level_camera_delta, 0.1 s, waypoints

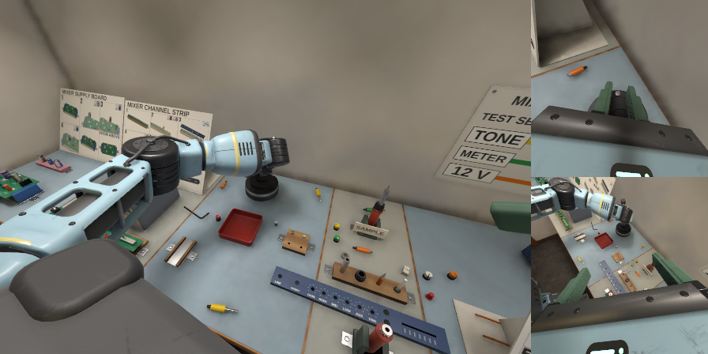R 214 90 131, -39 61 69, 71 -27 65, 110. L -47 447 628, -37 69 63, 86 1 50, 25. Base. Head 30 38. Camera 536, 0 62 79, 100 0 0

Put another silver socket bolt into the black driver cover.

R500500500500500500500 L507488484500500500500 B500500500 E495499
